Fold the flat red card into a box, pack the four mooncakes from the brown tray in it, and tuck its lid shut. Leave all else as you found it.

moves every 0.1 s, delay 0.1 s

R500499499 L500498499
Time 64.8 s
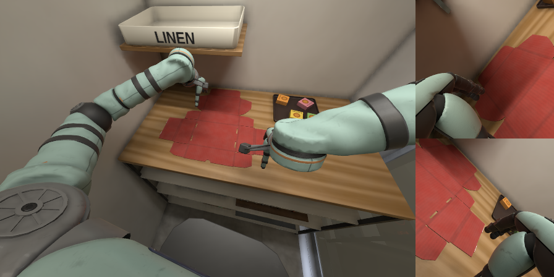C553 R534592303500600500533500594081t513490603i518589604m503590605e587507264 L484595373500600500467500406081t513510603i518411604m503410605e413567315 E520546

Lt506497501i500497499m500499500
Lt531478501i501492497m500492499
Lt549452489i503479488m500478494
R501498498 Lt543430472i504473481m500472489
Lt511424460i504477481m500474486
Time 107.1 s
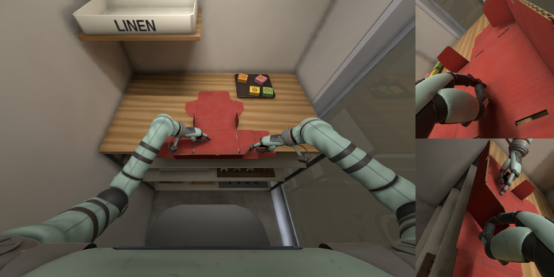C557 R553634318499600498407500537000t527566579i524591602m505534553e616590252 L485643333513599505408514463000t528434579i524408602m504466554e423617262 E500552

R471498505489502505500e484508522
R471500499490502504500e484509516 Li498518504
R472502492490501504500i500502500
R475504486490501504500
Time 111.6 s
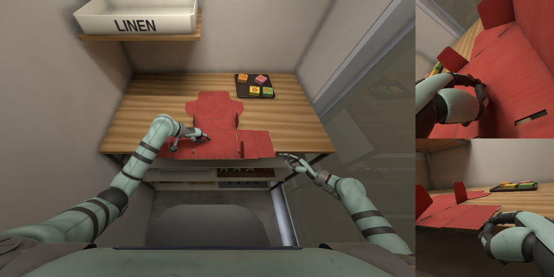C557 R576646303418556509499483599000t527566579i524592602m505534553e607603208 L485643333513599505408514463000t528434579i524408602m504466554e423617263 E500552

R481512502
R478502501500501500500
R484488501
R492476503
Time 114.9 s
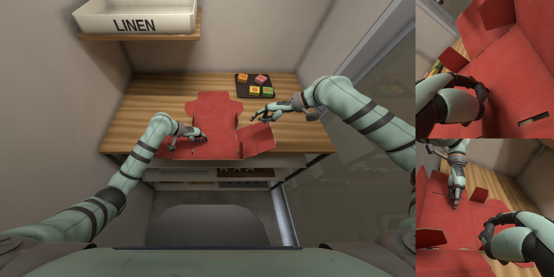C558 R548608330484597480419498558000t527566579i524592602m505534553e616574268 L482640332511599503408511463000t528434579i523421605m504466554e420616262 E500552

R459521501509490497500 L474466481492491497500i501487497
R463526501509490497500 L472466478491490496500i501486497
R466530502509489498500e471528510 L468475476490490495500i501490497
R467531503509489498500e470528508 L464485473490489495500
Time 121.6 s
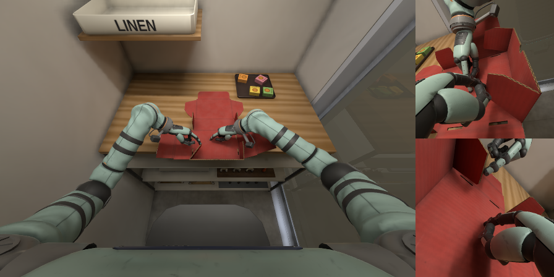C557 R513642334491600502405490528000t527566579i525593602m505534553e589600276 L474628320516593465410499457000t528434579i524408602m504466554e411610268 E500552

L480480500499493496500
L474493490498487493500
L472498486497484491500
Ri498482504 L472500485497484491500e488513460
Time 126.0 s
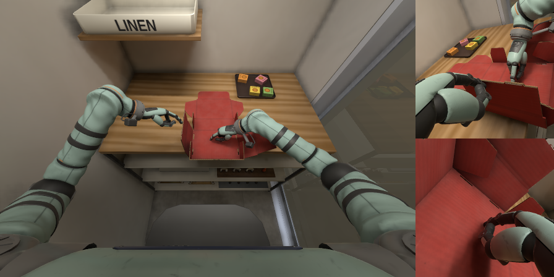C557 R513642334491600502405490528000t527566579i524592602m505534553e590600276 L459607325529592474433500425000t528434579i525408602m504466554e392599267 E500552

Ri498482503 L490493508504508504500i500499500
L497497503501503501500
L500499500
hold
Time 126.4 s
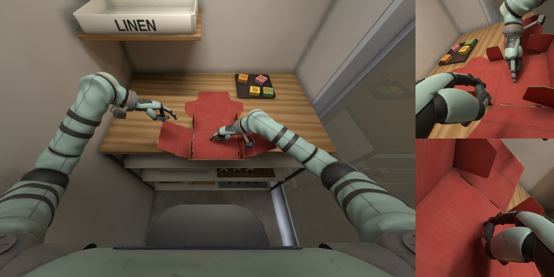C557 R513642334491600502405491528000t527566579i524592602m505534553e590600276 L454604329520595476424500435000t528434579i525407602m504466554e390594271 E500552

Ri498481504
hold
L502499500
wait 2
Ri498481505
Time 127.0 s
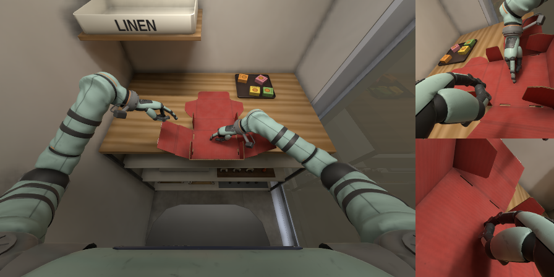C557 R513642334491600502405491528000t527566579i524592602m505534553e590600276 L454604329520595476424500435000t528434579i525407602m504466554e391594271 E500552

hold
Ri498480505
Ri498481504 Lt500502502i499501500
Lt499513513i497501501m500501509
Lt494540526i495502502m500491534
Lt490562524i494504503m499465548
Lt488558514i496503502m499445540
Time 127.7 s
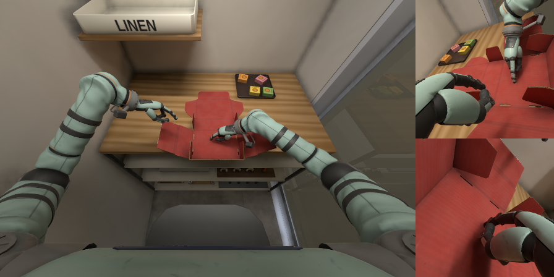C557 R513642334491600502405491528000t527566579i524592602m505534553e590600276 L454604329520595476424500435000t527446592i522408603m504468566e391594271 E500552

Lt489544501m499452520
Lt493523496m499472503
Lm500489499
hold
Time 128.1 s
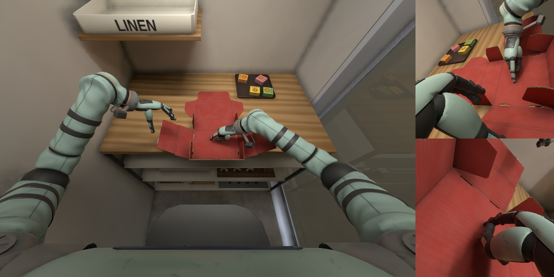C557 R513642334491600502405490528000t527566579i524592602m505534553e590600276 L454604329520595476424500435080t514506605i518412605m503415606e391594271 E500552

hold
Lt500501500
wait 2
L511501508502505501500t500496501i500502501m500503500
L521503517504511502500i500503501m500501500
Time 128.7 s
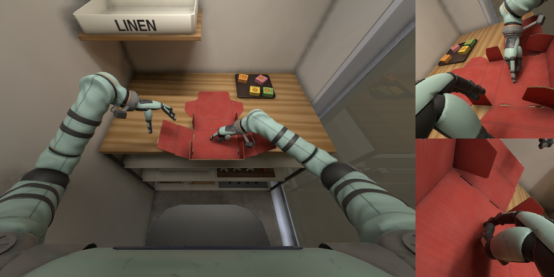C557 R513642334491600502405490528000t527566579i524592602m505534553e590600276 L454604329520595476424500435081t513511603i518412605m503411605e391594271 E500552

Ri499482504 L525504520504513502500t500489503i499508502m500504501
L525504520504513502500t500494500i500504500m500504500e528500523
L524504520505513502500t500495500m500510500e530499522
L523503519505513501500t500496499i500503499m500511500e529496521
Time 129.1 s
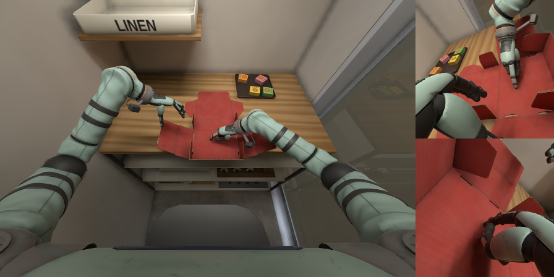C557 R513642334491600502405490528000t527566579i524592602m505534553e590600276 L463607337513597478413500450073t513502605i518419606m503414606e401594281 E500552

L523503519505513501500m500510500
L523504519505513502500t500494500i500506500m500505500
L522505519505513502500i500509500m500505500
L520507519505513502500t500493500i500506500m500505500
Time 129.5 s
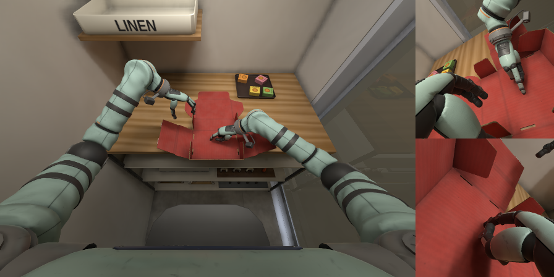C557 R513642334491600502405491529000t527566579i524592602m505534553e590600276 L473609346507598483405501469062t513498605i518422605m504426606e413591290 E500552

L513513520505513502500t500496500i500509500m500505500
L505519519505512501500t500494500m500505500
L502522515504510501500t500491500m500505500
L501522511503507501500t500489500i500505500m500508500
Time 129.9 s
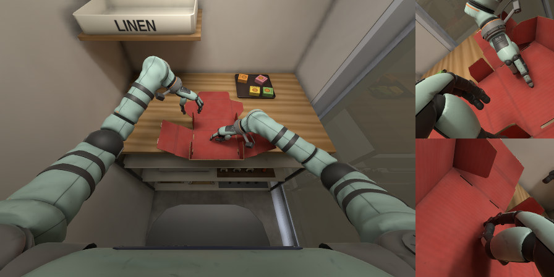C557 R513642334491600502405490529000t527566579i524592602m505534553e589600276 L479615354502599488401500489048t513492605i518432606m504431606e425587296 E500552

L500523505t500490500i500505500m500506500
L500523501t500496500i500507500m500506500
L500521500t500496500i500506500m500506500
Ri498482504 L499517500t499496500i500506500m500506500
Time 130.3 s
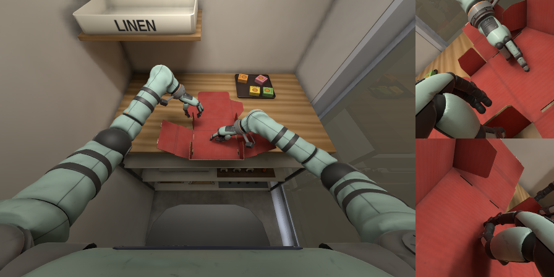C557 R513642334491600502405490528000t527566579i524592602m505534553e589600276 L479626357500600491400500495030t513481605i518438606m504439606e430587296 E500552

L499510499i500506500m500506500
Lt500495500i500506500m500506500
L499499500t500495500i500506500m500506500
L498498500t500495500i500506500m500506500
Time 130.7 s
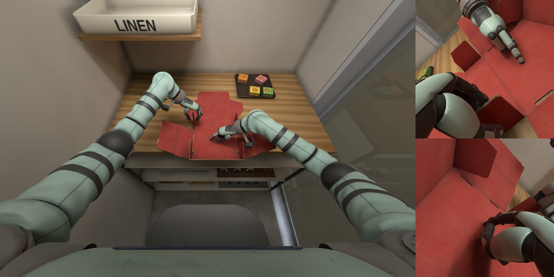C557 R513642334491600502405491528000t527566579i524592602m505534553e589600276 L479631357500600491400500495019t513477605i518446606m504446606e431589295 E500552

Lt500495500i500506500m500506500
L499499500t500494500i500506500m500506500
Lt500494500i500507500m500506500
Lt500494499i500506499m500505499
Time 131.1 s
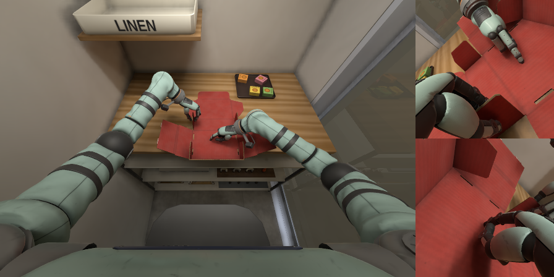C557 R513642334491600502405491528000t527566579i524592602m505534553e589600276 L478631358500600491400500495006t513471605i518452606m504453606e430589295 E500552

L500499499m500502499
Lt501490496i499507497m500504497
Lt502481492i499511495m500507496
Lt503475488i498515492m500509495
Lt503476489
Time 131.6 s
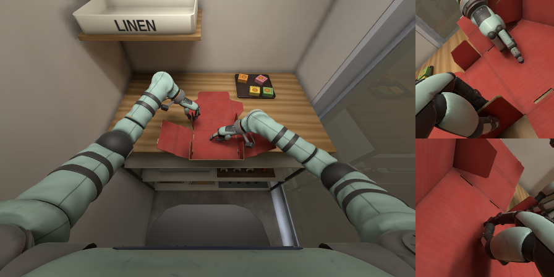C557 R513642334491600502405490528000t527566579i524592602m505534553e589600276 L478631357500600491400500495000t513467604i518457605m503456605e430589295 E500552

Ri497481505
Li497514493m502508496
L499498499
Ri498482504
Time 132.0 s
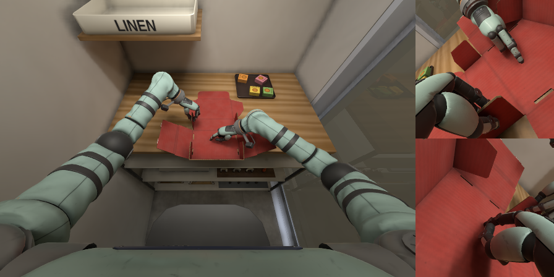C557 R513642334491600502405490528000t527566579i524593602m505534553e589600276 L478631357500600491400500495000t512467604i518458605m503457605e430589295 E500552

Ri498481504 L499498500
hold
Ri498482504
L500498500
L500496496503501501500
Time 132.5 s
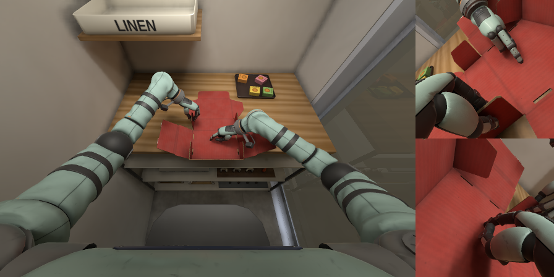C557 R513642334491600502405490528000t527566579i524592602m505534553e589600276 L478631357500600491400500495000t512467604i516457605m503456605e430589295 E500552

L500493489508501502500
L500492484511500502500
L500493481512500502500
L500495479512500501500
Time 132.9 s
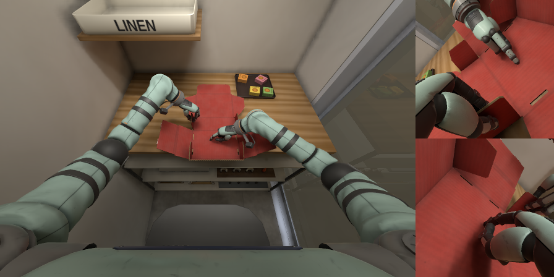C558 R513642334491600502405490528000t527566579i525592602m505534553e589600276 L478629354498600502400498496000t512467604i516457605m503456605e424595290 E500552

Ri495482504 L501496479512500501500
L501499479512500502500e491520477
L501503480512500502500
L501506480511500502500
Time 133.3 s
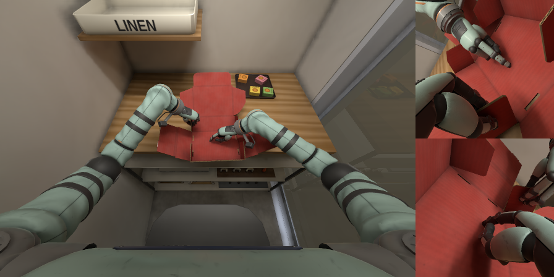C558 R513642334491600502404490528000t527566579i527592602m505534553e590600276 L478628346495598521400496495000t511467604i516457605m503457605e418603280 E500552

L501509481511500502500
Ri494482504 L501512483512499502500
Ri493481504 L501515485511499502500
L500515489508500502500t507477489
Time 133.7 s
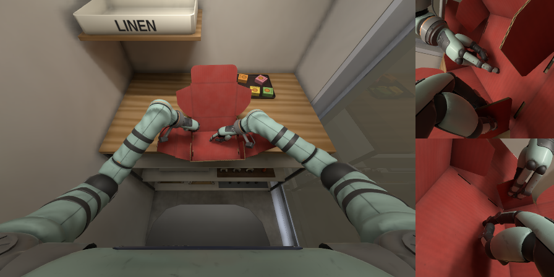C557 R513642334491600502404491528000t527566579i527592602m505534553e589600277 L478631340492592540400494493000t510467604i516457605m503457605e416611270 E500552

Ri493481503 L499513495
L500510500
L500507502
Ri493480504
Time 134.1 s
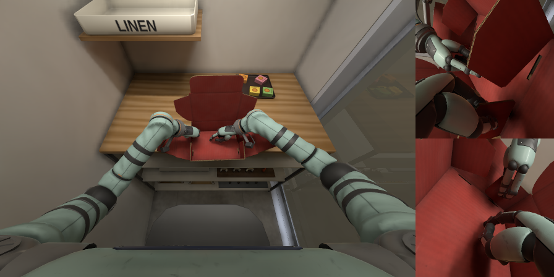C557 R513642334491600502404491528000t527566579i525592601m505534553e589600277 L478634337491588547400494493000t512467604i516457605m503457604e415614265 E500552

L499505503
hold
R503499500
R501485496
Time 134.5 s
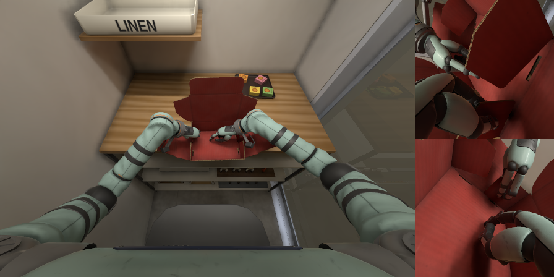C557 R513642334491600502404491527000t527566579i524592601m505534553e589600277 L478635337491588547400494493000t512467604i516457605m503457604e415615265 E500552

R501471489501501496500i497483503
R502461479506499496500i502501500
R504460470509497495500i504512499 Lm500506497
R505464466510497495500i505513498e519489493
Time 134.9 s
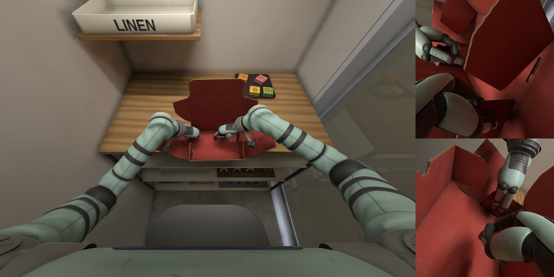C558 R513631328496600506404494527000t527566579i519573605m505534553e595595276 L478635336491588546400493493000t512467604i516457605m503457604e415614263 E500552

R504474461510497495500i503510498e517496488
R503487455511496495500i502509497e514503481
R500498452511496495500
R497505453510496496500
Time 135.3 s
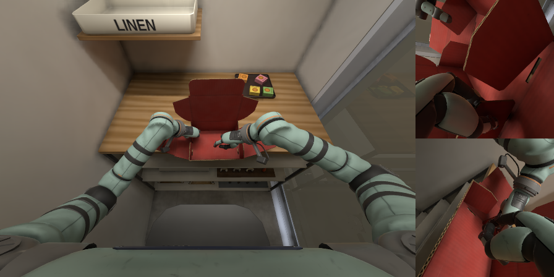C558 R515620312502597523402497522000t527566579i523588603m505534553e602593271 L478635336491588546400493493000t512467604i516457605m502457604e415614263 E500552

R494513466509497497500
R491522488506498498500
R491519505500500499500
R494506513493504501500
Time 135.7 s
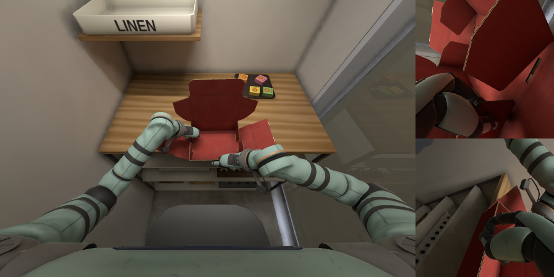C557 R513627299506593536402499517000t527566579i524592602m505534553e602601262 L478635337491588546400493493000t512467604i516457605m502457604e415614264 E500552

R497497517488506502500 L498503499504499500500
R499494518486507503500 L498504497512499501500
R499495514489505503500 L499505495517498502500
R500496506 L499506494518498502500
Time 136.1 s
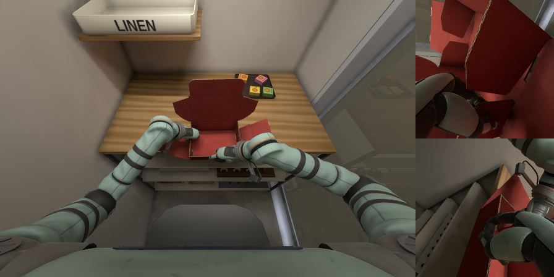C558 R512628306505598521403500525000t527566579i524592602m505534553e599599268 L478635336490584554401494491000t512467604i516457605m502457605e415616259 E500552

R500498501499501500500 L499506493518498502500
L499506493519498502500e504511467
L499506494515498502500
Ri499500500
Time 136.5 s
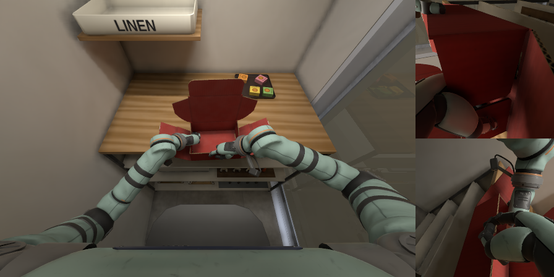C558 R512627307505599516404500527000t527566579i524592602m505534553e599598270 L478635335486565575401495486000t511467604i516457605m502456605e415621247 E500552

L499504498
hold
hold
R503485494 Lt507468481i499522488m502511495
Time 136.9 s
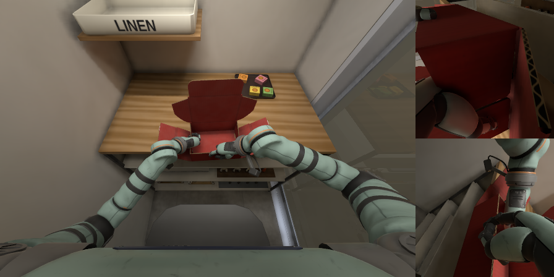C557 R512627307505599516404500527000t527566579i524591602m505534553e599598270 L478635334485561578401495485000t511467604i516457605m502456605e416622244 E500552

R506472492501501500500e508489505 Lt508464477i499525485m502512493
R507470507502502501500i500501500e507487508 Lt509463476i498526485m502513493
R508473527503503503500 Li498525485
R506479538504504503500
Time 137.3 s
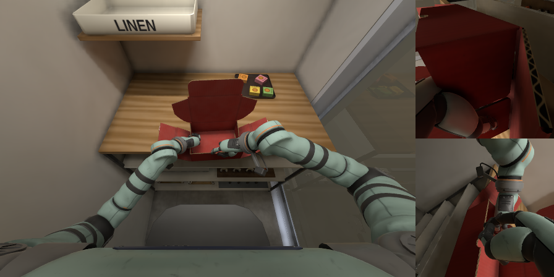C557 R514618307504598518404499528000t527566579i524592602m505534553e601594272 L478635334485561578401495485000t511467604i517458605m504457605e416622244 E500552

R503484542504504503500
R501486543504504503500
R501486543505504503500e490498512
R501486543505504503500
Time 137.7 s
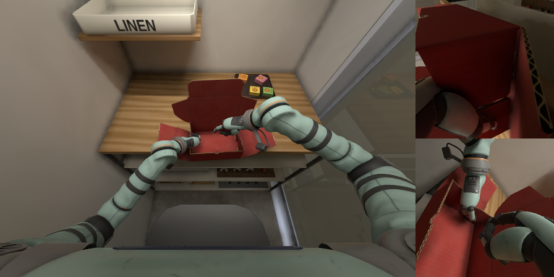C558 R516611326500597523406493534000t527566579i524592602m505534553e600589278 L478635334485561578401495485000t511467604i517458605m504457605e416622244 E500552

R501487541505504503500
R500492535503503502500
R499498528502502501500
R499500525
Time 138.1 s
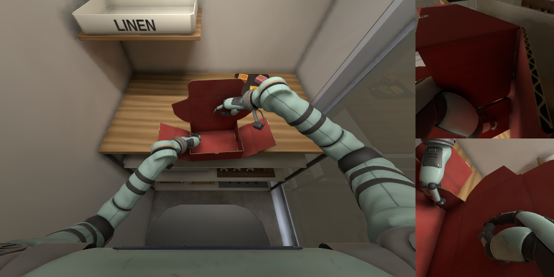C558 R516606343498596528408487538000t527566579i524592602m505534553e595587283 L478635334485561578401495485000t511467604i517458605m504457605e416622244 E500552

R499501523
R499501514
R502500503500501501500
R515500487496504505500i497500500
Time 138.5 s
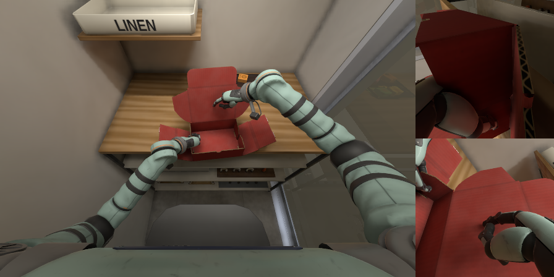C557 R516607353497596529408486538000t527566579i526592602m505534553e591586287 L478635334485561578401495485000t511467604i517458605m504457605e416622244 E500552

R529501475492508510500i496500500 Lt509462475
R536502469490510512500e534508463
R537502468489510513500e532506460
R537502472489509513500i501500500e530502460
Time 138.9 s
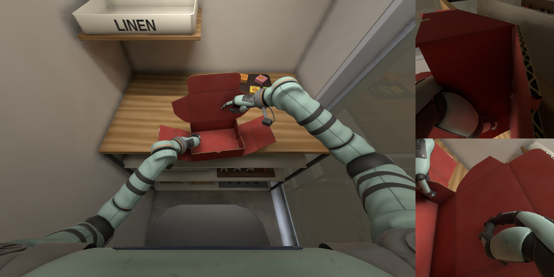C558 R526607344488597520415479548000t527566579i523593602m505534553e602588276 L478635334485561578401495485000t512467604i517458605m504457605e416622244 E500552

R538503478489509512500e527499461
R540505482489509512500
R541505485489509512500
R541505486489509512500
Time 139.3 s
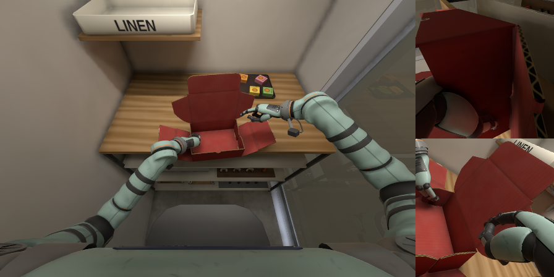C557 R543609334471595508427473563000t527566579i524592602m505534553e614589259 L478635334485561578401495485000t512467604i517458605m504457605e416622244 E500552

R541505488489509513500
R540508491489509512500
R539511495490509512500
R539511496490508512500
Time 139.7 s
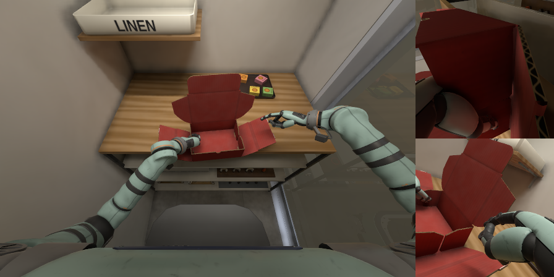C557 R561612329453588497443472577000t527566579i524592602m505534553e620587245 L478635334485561578401495485000t512467604i517458605m504457605e416622244 E500552

R536510496490508511500
R521506498494505507500
R506501499
hold
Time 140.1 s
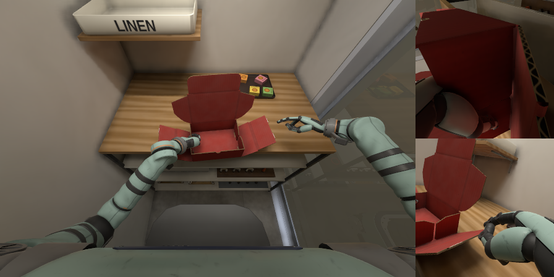C557 R575616327439579493456473586000t527566579i524592602m505534553e620588240 L478635334485561578401495485000t512467604i517458605m504457605e416622244 E500552

hold
hold
hold
Rt500493508i499499501m500499505
Rt497474521i497498501m500502523 Lt510462475
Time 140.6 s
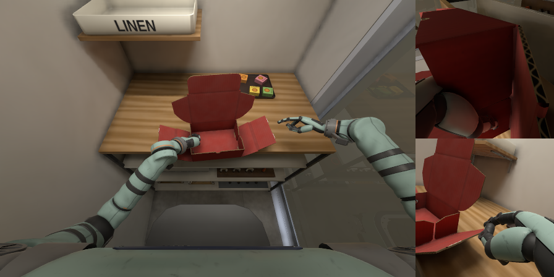C557 R575616327439579493456474586000t527566579i524592602m505534553e620588240 L478635334485561578401495485000t512467604i517458605m504457605e416622244 E500552

Rt491443526i495497502m499525546
Rt488438518i495497502m499545545
Rt488447505m499553528
Rt492469497m500537508
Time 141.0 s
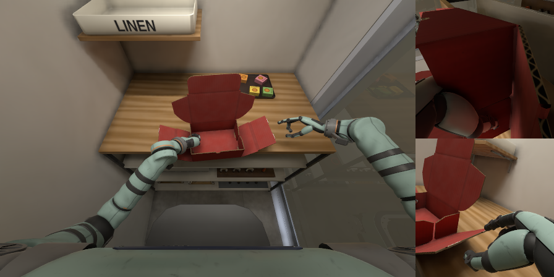C557 R575616327439579493456474586038t521521606i520591604m504551597e620588240 L478635334485561578401495485000t512467604i517458605m504457605e416622244 E500552

Rm500519500
hold
hold
hold
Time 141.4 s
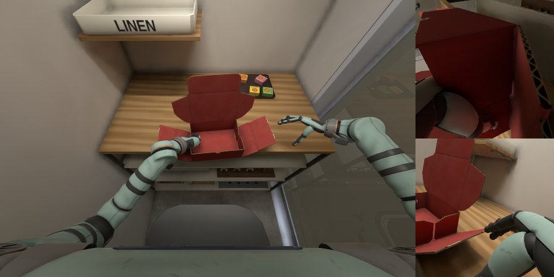C557 R575616327439579493456474586081t513490603i518589604m504589605e620588240 L478635334485561578401495485000t512467604i517458605m504457605e416622244 E500552

R493517514500497500500t500507501i500497501m500497500
R486533524500493500500t500508501i500495501m500494500
R479531517
R475519504501498498500i500495500m500494500
